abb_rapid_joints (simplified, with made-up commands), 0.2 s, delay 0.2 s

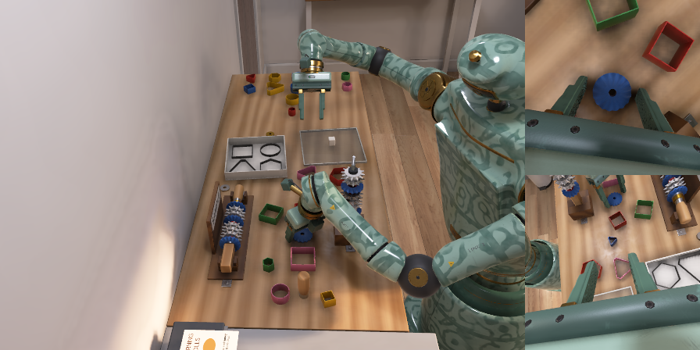R joints 42 82 -1 110 -92 106 -79, 459 -350 209, 19 62 -76, 96 -28 1, 45. L joints 74 -2 -55 79 89 -113 -153, 568 -89 18, 10 -34 -94, -95 -32 1, 70. Torso joints 177. Base. Camera 818 816 937, -13 -78 -61, -97 22 -6
T_ROB_R: MoveAbsJ [42.1,81.6,-1.5,110.0,-92.4,106.0,-79.3], v10, fine, tool0;
T_ROB_R: g_MoveTo 44.8;
T_ROB_L: MoveAbsJ [74.0,-1.6,-54.6,78.7,88.7,-112.9,-152.7], v10, fine, tool0;
T_ROB_L: g_MoveTo 70.4;
Set_torso [177.0];
Set_base [0.0,0.0,0.0];

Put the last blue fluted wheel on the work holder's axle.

T_ROB_R: MoveAbsJ [42.2,81.6,-1.6,110.0,-92.5,106.1,-79.3], v10, fine, tool0;
T_ROB_L: MoveAbsJ [73.7,-1.6,-54.7,78.5,88.2,-112.5,-153.1], v10, fine, tool0;
Set_base [0.1,0.0,0.0];
